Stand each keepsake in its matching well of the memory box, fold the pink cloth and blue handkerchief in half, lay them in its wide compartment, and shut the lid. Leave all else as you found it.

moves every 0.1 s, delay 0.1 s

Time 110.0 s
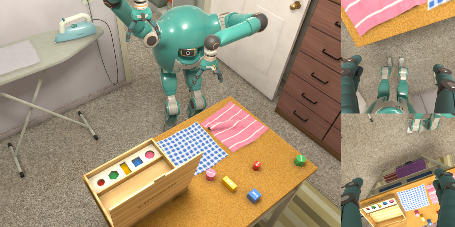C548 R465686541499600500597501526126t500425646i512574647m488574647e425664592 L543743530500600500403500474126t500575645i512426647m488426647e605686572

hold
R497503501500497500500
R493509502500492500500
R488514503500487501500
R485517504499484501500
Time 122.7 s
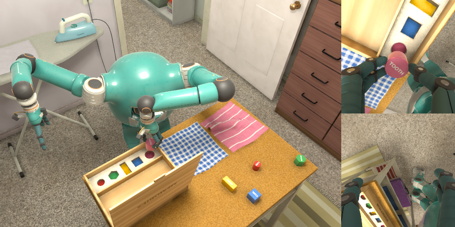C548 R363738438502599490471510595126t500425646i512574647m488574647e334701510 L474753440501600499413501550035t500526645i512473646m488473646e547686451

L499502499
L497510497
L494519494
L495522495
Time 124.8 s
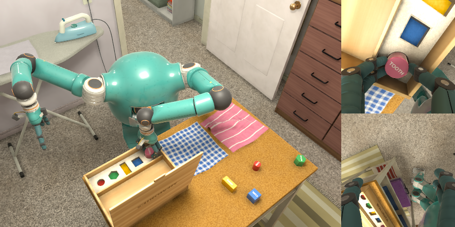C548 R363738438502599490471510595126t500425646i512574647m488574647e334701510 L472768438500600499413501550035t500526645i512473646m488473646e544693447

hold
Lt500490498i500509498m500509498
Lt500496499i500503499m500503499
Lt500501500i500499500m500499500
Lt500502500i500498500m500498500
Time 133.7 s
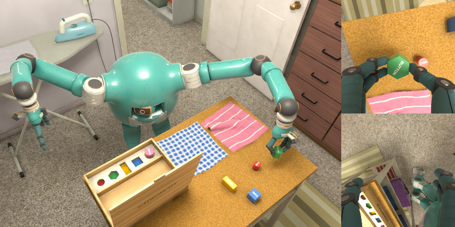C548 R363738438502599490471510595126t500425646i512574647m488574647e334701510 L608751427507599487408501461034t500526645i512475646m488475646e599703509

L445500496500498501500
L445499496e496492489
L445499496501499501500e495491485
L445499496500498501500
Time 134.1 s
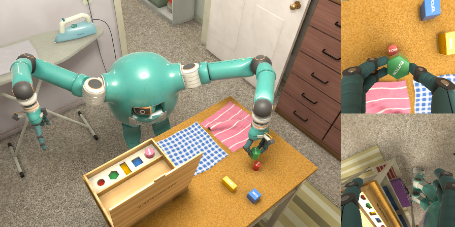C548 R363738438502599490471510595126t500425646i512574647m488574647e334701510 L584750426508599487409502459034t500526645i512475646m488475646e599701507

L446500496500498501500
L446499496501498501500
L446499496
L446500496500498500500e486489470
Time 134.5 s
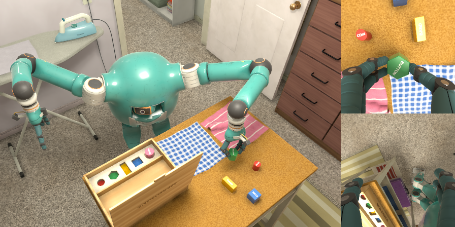C548 R363738438502599490471510595126t500425646i512574647m488574647e334701510 L560750424508599487410501456034t500526645i512475646m488475646e595698497

L446500496e482488468
L446500496500498500500e480489467
L446500497e476490465
L447500496500498501500e473489466
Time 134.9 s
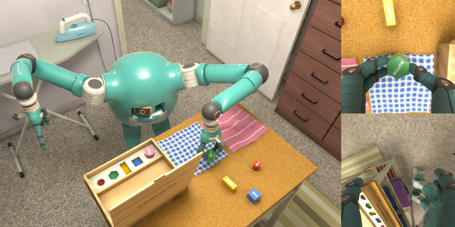C548 R363738438502599490471510595126t500425646i512574647m488574647e334701510 L533750422509599487412502453034t500526645i512475646m488475646e585692479

L446501496
L447501496500498500500
L447501496
L446501496500499500500e460492470
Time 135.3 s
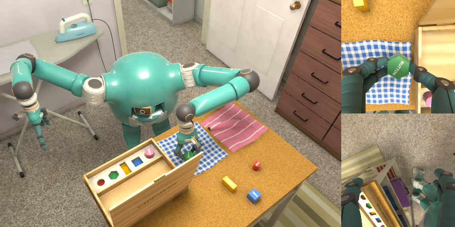C548 R363738438502599490471510595126t500425646i512574647m488574647e334701510 L512751421509599488413502451034t500526645i512475646m488475646e574689467

L446501495500498500500e457492473
L447502495e455494476
L447502496500498501500
L447501496
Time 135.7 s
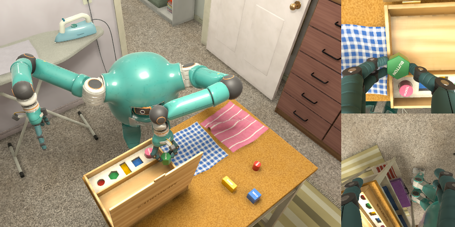C548 R363738438502599490471510595126t500425646i512574647m488574647e334701510 L488751419510599488414502449034t500526645i512475646m488475646e555686455

L446502496499499500500
L446502495499498500500
L446501495e447501491
L447501496500499500500e447502495
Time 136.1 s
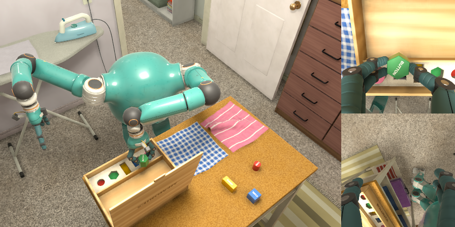C548 R363738438502599490471510595126t500425646i512574647m488574647e334701510 L464752418510599489415502447034t500526645i512475646m488475646e533687447

L447502496499498500500e447506498
L447502495e447509501
L449501495499499501500e447509505
L459500497e459508507
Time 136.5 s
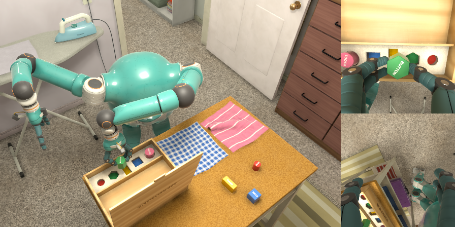C548 R363738438502599490471510595126t500425646i512574647m488574647e334701510 L441753416510599489417503445034t500526645i512475646m488475646e509689446

L473500498499499500500
L486500498
hold
L501500500500500501500
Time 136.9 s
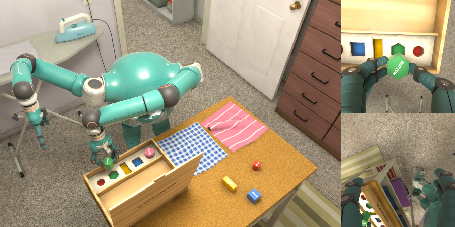C548 R363738438502599490471510595126t500425646i512574647m488574647e334701510 L430753416511599489417502444034t500526645i512475646m488475646e494692449

L501500500
L501501499
L504506495
L508511491500499500500
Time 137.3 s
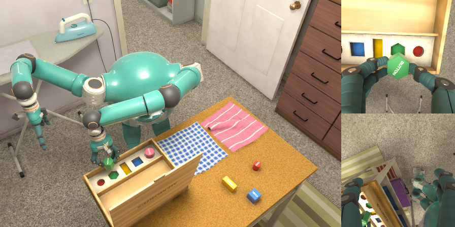C548 R363738438502599490471510595126t500425646i512574647m488574647e334701510 L431754415510599489417502444034t500526645i512475646m488475646e495692449

L508515491
L506516494500499500500
L503516497
L501514499
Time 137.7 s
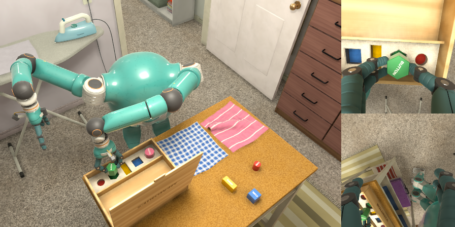C548 R363738438502599490471510595126t500425646i512574647m488574647e334701510 L434760412510599489418502442034t500526645i512475646m488475646e497695446

L500509500
hold
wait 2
L500502500501500499500
L499504500
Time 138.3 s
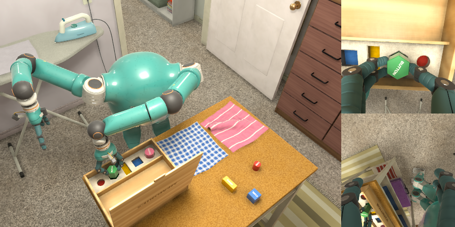C548 R363738438502599490471510595126t500425646i512574647m488574647e334701510 L434763412510599489418502443034t500526645i512475646m488475646e497697446

L499505501
L500505501
L500506500
L500506500
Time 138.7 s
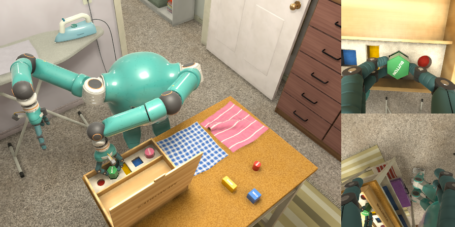C548 R363738438502599490471510595126t500425646i512574647m488574647e334701510 L434765412511599490418503443034t500526645i512475646m488475646e496699445

L500506500
L500506500
L500506500
L500504500
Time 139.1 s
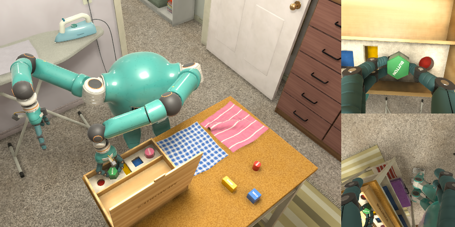C548 R363738438502599490471510595126t500425646i512574647m488574647e334701510 L434768412511599490418503443034t500526645i512475646m488475646e496700445

L500502500
hold
hold
hold
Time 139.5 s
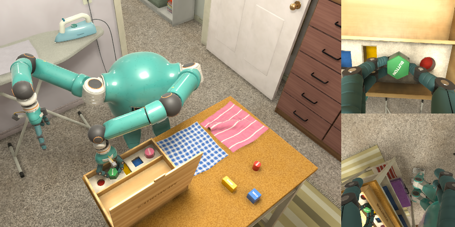C548 R363738438502599490471510595126t500425646i512574647m488574647e334701510 L434769412511599490418503443034t500526645i512475646m488475646e496700445

Lt500493499i500506499m500506499
Lt500499500i500501500m500501500
Lt500501500i500499500m500499500
Lt500502500i500497500m500497500
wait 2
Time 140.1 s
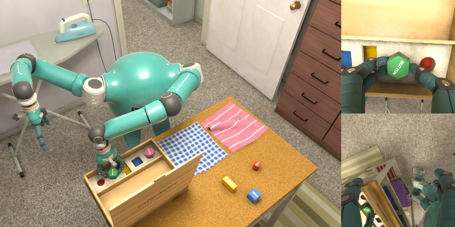C548 R363738438502599490471510595126t500425646i512574647m488574647e334701510 L434769412511599490418503443039t500528645i512472647m488472647e496700445

hold
Lt500501500
L500495500
L500484500t500501500
L500477500
L500479500
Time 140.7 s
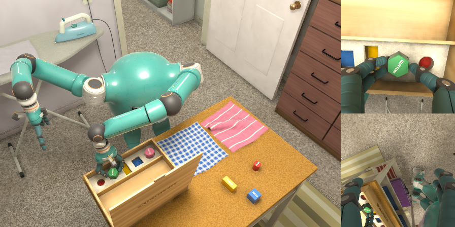C548 R363738438502599490471510595126t500425646i512574647m488574647e334701510 L434766412511599490418503443040t500529645i512472647m488472647e496699445

L500486500
L500494500
hold
hold
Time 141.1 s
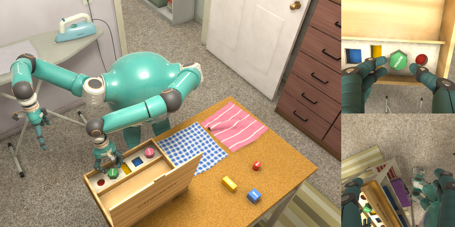C548 R363738438502599490471510595126t500425646i512574647m488574647e334701510 L434760412511599490418503443041t500530645i512472647m488472647e496696446

L515500501t500503500i500497500m500497500
L531500502500499500500t500508500i500492500m500492500
L543500503
L549500504
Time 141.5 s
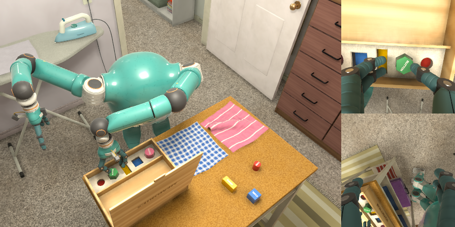C548 R363738438503599490471510595126t500425646i512574647m488574647e334701510 L440759412511599490419503442046t500532645i512469647m488469647e504694445

L552499504501499500500
L553499504
L553499504e549492507
L552499504500499500500e547492511
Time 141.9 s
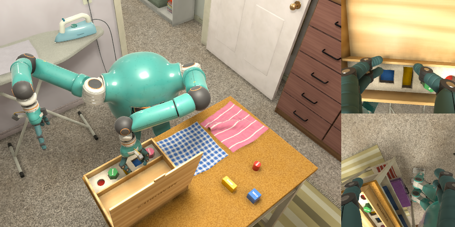C548 R363738438503599490471510595126t500425646i512574647m488574647e334701510 L463759414511599489419502441056t500537645i512464647m488464647e527691444

L551499504
L552499504
L553498503501499500500
L553499503
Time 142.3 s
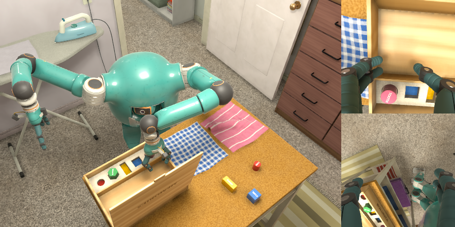C548 R363738438503599490471510595126t500425646i512574647m488574647e334701510 L486759415510599489420502441056t500537645i512464647m488464647e548689450

L552499503500499500500
L551499503e539501526
L552500500500499500500e535502527
L552499497
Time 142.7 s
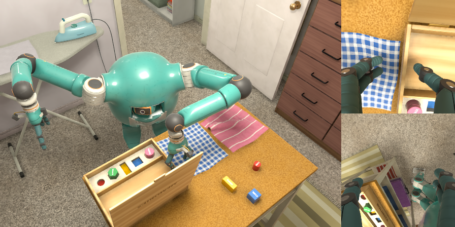C548 R363738438503599490471510595126t500425646i512574647m488574647e334701510 L509758416510599489420501440056t500537645i512464647m488464647e567690460

L552500494
L551500490500499500500
L549501485
L549501481499499500500
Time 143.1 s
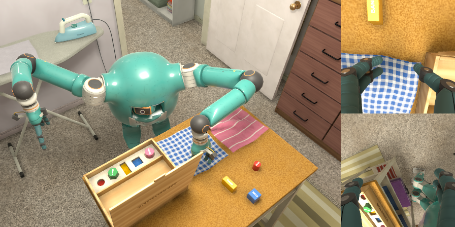C548 R363738438503599490471510595126t500425646i512574647m488574647e334701510 L535758412510599489421501438056t500537645i512464647m488464647e582695473

L547501477e508505508
L544501475
L535501477499499499500
L525501482
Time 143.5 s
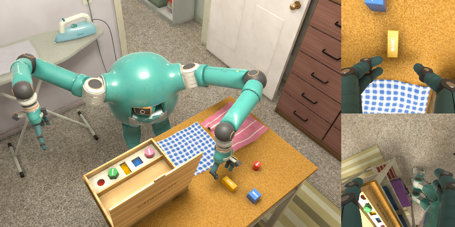C548 R363738438502599490471510595126t500425646i512574647m488574647e334701510 L553758404509599489422500438056t500537645i512464647m488464647e585697475

L512500490
L503500497
L500500500
hold
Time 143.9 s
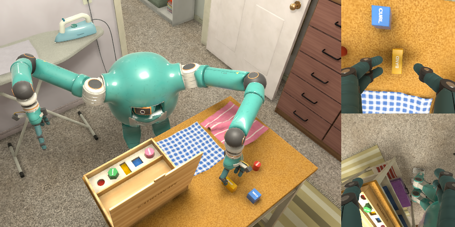C548 R363738438502599490471510595126t500425646i512574647m488574647e334701510 L559759399510599489422500437056t500537645i512464647m488464647e585698474

L500502500t500496500i500504500m500504500
L499514501500499500500t500495500i500505500m500505500
L499526503500498500500t500495500i500505500m500505500
L499527503t500495500i500505500m500505500
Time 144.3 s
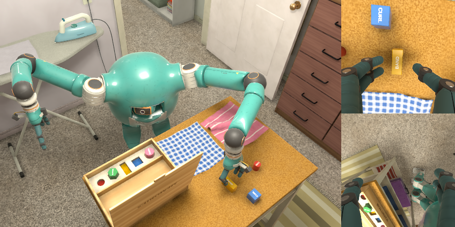C548 R363738438502599490471510595126t500425646i512574647m488574647e334701510 L559761399510599488423500437051t500535645i512466647m488467647e585699474

L500522501t500499500i500501500m500501500
L499512500t500495499i500504499m500504499
L500504500t500497500i500503500m500503500
Lt500495499i500504499m500504499
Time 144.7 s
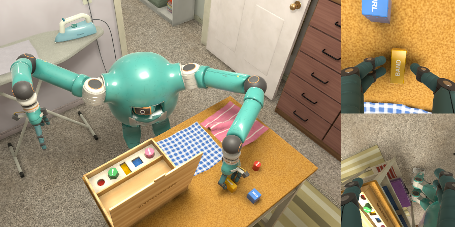C548 R363738438502599490471510595126t500425646i512574647m488574647e334701510 L559771400510599489423500436043t500531645i512470647m488470647e586702473

Lt500500501i500501500m500501500
Lt500497500i500503500m500503500
L500500500500500501500t500490501i500511501m500511501
L500501500t500497499i500502500m500502500
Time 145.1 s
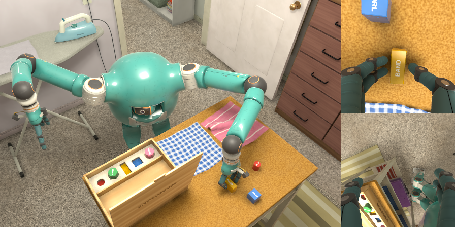C548 R363738438502599490471510595126t500425646i512574647m488574647e334701510 L559771400510599489423500436031t500524646i512476647m488476647e586703473

Lt500498500i500502500m500502500
Lt500499500i500501500m500501500
Lt500493499i500506499m500506499
Lt500497500i500503500m500503500
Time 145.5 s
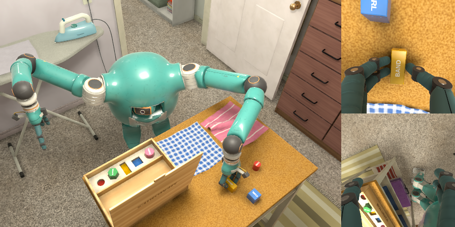C548 R363738438502599490471510595126t500425646i512574647m488574647e334701510 L559771400509599488423500436026t500521645i512479647m488479647e586703473

hold
Lt500494498i500505499m500505499
L500497500t500489496i500509497m500509497
L500484500t500488495i500509497m500509497
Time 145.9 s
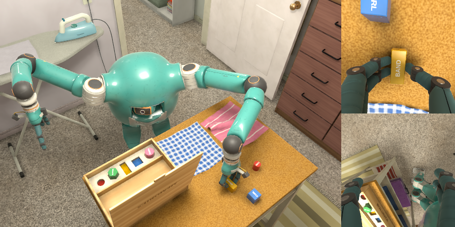C548 R363738438502599490471510595126t500425646i512574647m488574647e334701510 L559771400509599489423500436022t500520645i512481647m488480647e586703473

L499469501t500487496i500510497m500510497e497486503
L492458503e495481504
L482457506t500488496
L467471512501501500500
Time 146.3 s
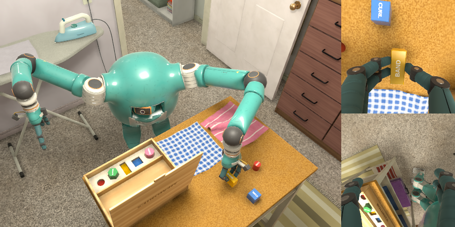C548 R363738438502599490471510595126t500425646i512574647m488574647e334701510 L557757401509599488423499436020t500519645i512481647m488481646e585697475

L454486516
L449495517500501499500
L448498517500501500500e484488488
L447500516501501500500
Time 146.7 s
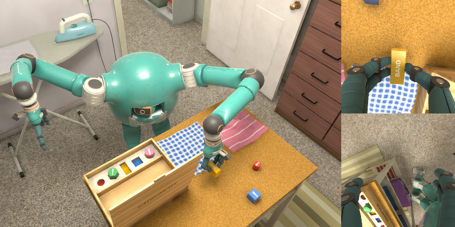C548 R363738438502599490471510595126t500425646i512574647m488574647e334701510 L537750408510599488422500437020t500519645i512481647m488481646e581693472

L447500514501501500500
L446501512501501500500
L446501510500501500500
L447501509500501500500e466491479
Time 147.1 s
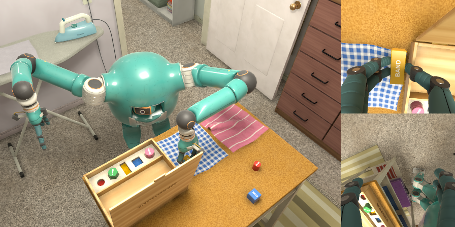C548 R363738438502599490471510595126t500425646i512574647m488574647e334701510 L513751414510599489421501438020t500519645i512481647m488481646e570688464

L446502509e463491480
L446502508500501500500e459493480
L447502507500502500500e458495482
L446502507
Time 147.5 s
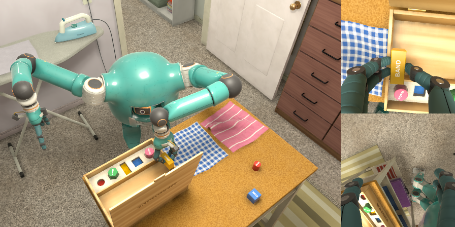C548 R363738438502599490471510595126t500425646i512574647m488574647e334701510 L489752418511599489420502440020t500519645i512481647m488481646e554685455

L446502507500501500500
L446502507500501500500
L446501508500501500500
L447501508500501500500e450500496
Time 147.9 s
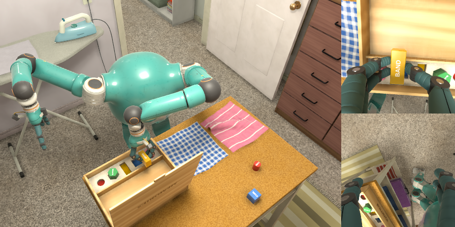C548 R363738438502599490471510595126t500425646i512574647m488574647e334701510 L465753421511599489419502441020t500519645i512481647m488481646e533684448

L449502507500501500500e451501499
L459502505
L472501504500501501500
L486500502
